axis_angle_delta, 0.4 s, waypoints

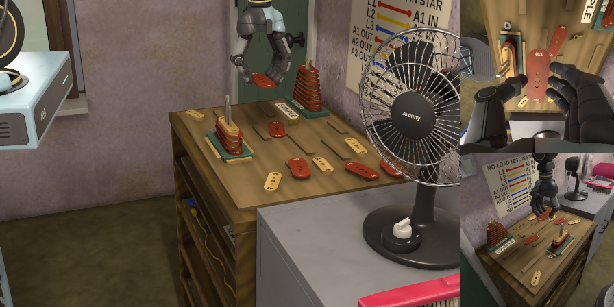R 615 391 200, 2 1 -100, 97 24 2, 39, tips 0 -31 176, 30 31 178, 0 31 178, -30 31 178. Camera 443 -1026 642, 6 90 -42, 100 -7 -1

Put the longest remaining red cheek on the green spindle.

position: -7.8 -2.7 -1.1; rotation: -0.19 0.98 0.00 1.0; gripper: 2.4; thumb: 0.0 0.8 -0.2; index: 0.0 -0.3 -0.1; middle: 0.0 -0.4 -0.1; ring: 0.0 -0.4 -0.1
